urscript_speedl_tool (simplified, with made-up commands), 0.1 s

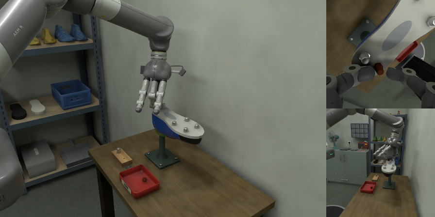R -26 414 921, -6 97 -26, -21 -26 -94, 18, tips 0 -22 158, 30 122 160, 0 20 160, -30 122 159. Camera 644, 0 41 91, 100 0 0

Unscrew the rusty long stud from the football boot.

speedl(in_tool([0.000, 0.000, 0.000, 0.00, 0.00, 0.00]), a=5)
rq_move(238)
set_thumb([0.000, 0.024, 0.000])
set_index([0.000, 0.000, 0.000])
set_middle([0.000, -0.024, 0.000])
set_ring([0.000, 0.000, 0.000])
